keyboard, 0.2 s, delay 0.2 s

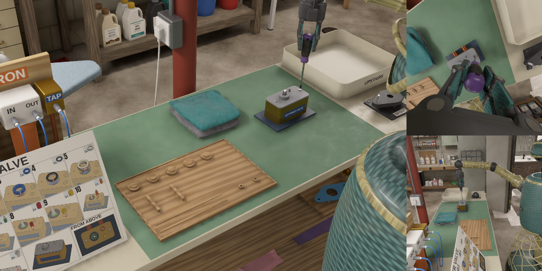R 359 777 1548, 0 100 -4, 99 0 -14, 31. Base. Camera 1043, 2 60 80, 100 -3 0

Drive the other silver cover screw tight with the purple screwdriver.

> a1 r1 q22 x9
